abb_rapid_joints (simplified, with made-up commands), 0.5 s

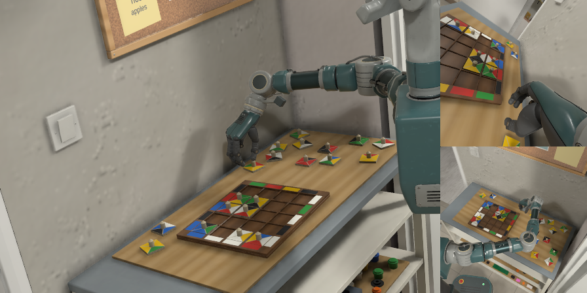R joints 72 70 -73 67 115 -66 -58, 567 -439 907, 0 0 -100, 68 73 0, 28, tips 15 25 124, 24 68 126, 6 68 125, -10 40 66, -21 40 58. Torso joints 652. Base. Camera 43 1323 1691, 30 -88 -37, -95 -26 -16
MoveAbsJ [72.1,70.5,-72.6,67.4,114.8,-66.1,-58.0], v10, fine, tool0;
g_MoveTo 28.2;
Set_thumb [14.7,24.8,124.3];
Set_index [23.9,68.0,125.5];
Set_middle [6.4,68.1,125.4];
Set_ring [-9.9,40.5,65.9];
Set_little [-21.4,40.4,57.9];
Set_torso [651.8];
Set_base [0.0,0.0,0.0];

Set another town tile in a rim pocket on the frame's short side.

MoveAbsJ [70.5,76.3,-74.5,70.3,100.6,-50.1,-23.1], v200, fine, tool0;
g_MoveTo 28.7;
Set_thumb [14.7,24.9,124.3];
Set_middle [6.4,68.2,125.4];
Set_ring [-9.9,40.4,65.5];
Set_little [-20.6,39.6,59.6];
Set_base [-0.2,0.0,0.0];
